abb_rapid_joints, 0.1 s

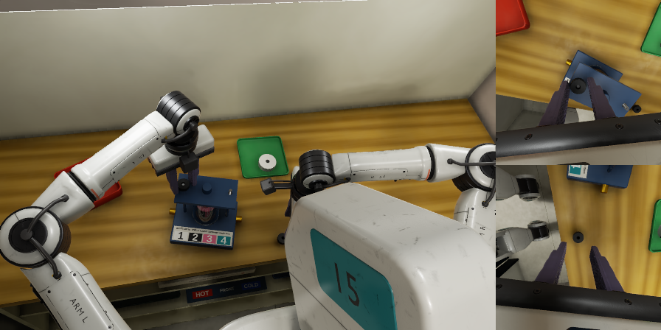R joints 113 28 -105 112 -72 80 6, 382 -83 110, 0 -1 -100, 96 -27 0, 45. L joints 109 33 -95 88 -74 96 -105, 493 161 174, 0 0 -100, 34 -94 0, 35. Torso joints 338. Camera 43 187 990, 50 -19 -85, -19 -98 11
T_ROB_R: MoveAbsJ [113.2,28.0,-104.9,112.4,-72.4,79.7,5.6], vmax, fine, tool0;
T_ROB_R: g_MoveTo 45.4;
T_ROB_L: MoveAbsJ [109.0,33.1,-95.4,87.9,-74.1,95.6,-105.1], vmax, fine, tool0;
T_ROB_L: g_MoveTo 35.4;
Set_torso [337.7];

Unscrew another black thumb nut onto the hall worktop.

T_ROB_R: MoveAbsJ [113.2,28.0,-104.9,112.3,-72.3,79.8,5.5], vmax, fine, tool0;
T_ROB_L: MoveAbsJ [108.4,33.0,-94.4,88.0,-74.8,96.4,-132.5], vmax, fine, tool0;
